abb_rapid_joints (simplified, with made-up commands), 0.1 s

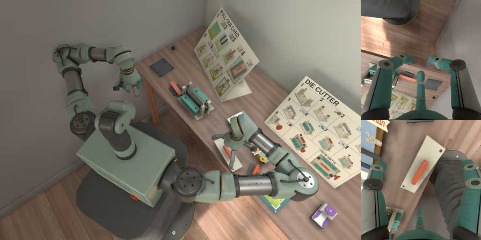R joints 89 65 -93 135 -126 106 71, 346 -282 97, 0 0 -100, -83 55 0, 142, tips 0 -82 147, 79 45 142, -81 42 141. L joints 95 59 -76 134 -120 126 150, 348 255 200, 0 0 -100, -45 89 0, 38, tips 0 27 147, 23 -13 147, -24 -14 146. Torso joints 328. Base. Camera -119 -293 1110, 42 25 -87, 50 -87 -1
T_ROB_R: MoveAbsJ [89.5,64.7,-93.4,135.3,-126.3,105.8,70.8], v10, fine, tool0;
T_ROB_R: g_MoveTo 142.1;
T_ROB_R: Set_thumb [0.0,-81.9,146.6];
T_ROB_R: Set_index [78.9,45.4,141.9];
T_ROB_R: Set_middle [-80.9,42.5,140.7];
T_ROB_L: MoveAbsJ [95.0,58.5,-76.4,133.9,-120.1,125.8,149.6], v10, fine, tool0;
T_ROB_L: g_MoveTo 38.4;
T_ROB_L: Set_thumb [0.0,27.0,146.6];
T_ROB_L: Set_index [23.3,-13.3,146.5];
T_ROB_L: Set_middle [-24.1,-13.9,146.4];
Set_torso [328.2];
Set_base [0.0,0.0,0.0];

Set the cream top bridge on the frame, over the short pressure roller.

T_ROB_R: MoveAbsJ [89.2,64.8,-93.5,135.2,-126.5,105.5,70.8], v20, fine, tool0;
T_ROB_R: g_MoveTo 125.3;
T_ROB_R: Set_thumb [0.0,-69.9,146.6];
T_ROB_R: Set_index [59.9,34.4,146.9];
T_ROB_R: Set_middle [-57.9,33.4,146.7];
T_ROB_L: g_MoveTo 38.6;
T_ROB_L: Set_thumb [0.0,26.9,146.9];
T_ROB_L: Set_index [23.7,-13.4,146.7];
T_ROB_L: Set_middle [-23.8,-13.6,146.3];
Set_base [-0.1,0.0,0.0];
